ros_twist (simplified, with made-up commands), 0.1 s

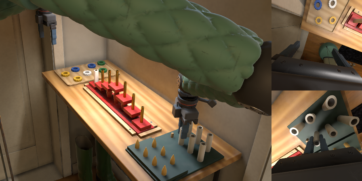R 642 -408 58, 0 0 -100, -64 -77 -1, 19. L 650 357 222, 0 0 -100, -17 -99 0, 110. Base. Camera -170 -800 684, 71 53 -47, 62 -78 5

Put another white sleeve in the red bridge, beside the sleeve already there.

right_twist: {linear: {x: -0.002, y: -0.004, z: 0.042}, angular: {x: 0.00, y: 0.00, z: 0.00}}
right_gripper: {position: 0.018}
left_twist: {linear: {x: 0.003, y: 0.001, z: -0.002}, angular: {x: 0.00, y: 0.00, z: 0.00}}
left_gripper: {position: 0.110}
cmd_vel: {linear: {x: 0.000, y: 0.000}, angular: {z: 0.00}}
